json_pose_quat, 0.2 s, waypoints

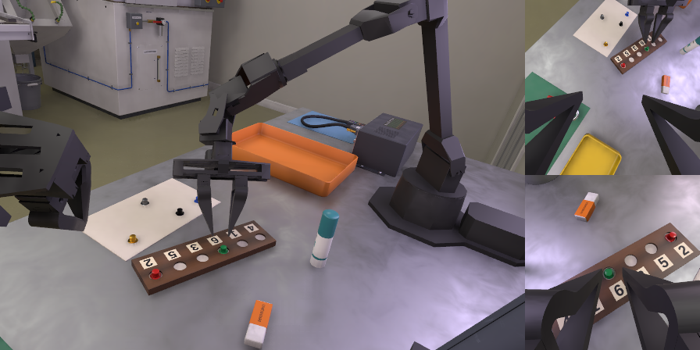R 308 -100 41, -41 45 -79, 74 67 -1, 22. L 318 146 179, 15 -50 -85, -87 -47 12, 66. Camera 59 259 369, 42 -78 -46, -84 -53 14
{"right": {"position": [0.308, -0.100, 0.041], "rotation": [0.298, -0.387, -0.863, -0.128], "gripper": 0.022}, "left": {"position": [0.318, 0.146, 0.179], "rotation": [0.186, 0.835, -0.478, 0.198], "gripper": 0.066}}

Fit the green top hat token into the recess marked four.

{"right": {"position": [0.299, -0.098, 0.035], "rotation": [0.296, -0.381, -0.867, -0.126]}, "left": {"rotation": [0.185, 0.835, -0.478, 0.198]}}
